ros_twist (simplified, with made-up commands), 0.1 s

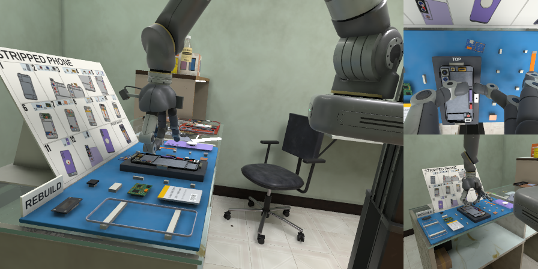R 534 180 47, 3 -1 -100, 21 -98 2, 7, tips 0 -16 158, 30 118 163, 0 15 161, -30 122 160. Base. Camera 192 749 240, 34 -92 -21, -93 -37 10

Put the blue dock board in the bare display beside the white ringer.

twist: {linear: {x: 0.156, y: 0.050, z: -0.015}, angular: {x: -0.04, y: -0.09, z: -0.15}}
gripper: {position: 0.009}
thumb: {thumb_x: 0.000, thumb_y: 0.000, thumb_z: 0.000}
index: {index_x: 0.000, index_y: 0.000, index_z: 0.000}
middle: {middle_x: 0.000, middle_y: 0.000, middle_z: 0.000}
ring: {ring_x: 0.000, ring_y: 0.006, ring_z: -0.010}
cmd_vel: {linear: {x: 0.000, y: 0.000}, angular: {z: 0.00}}
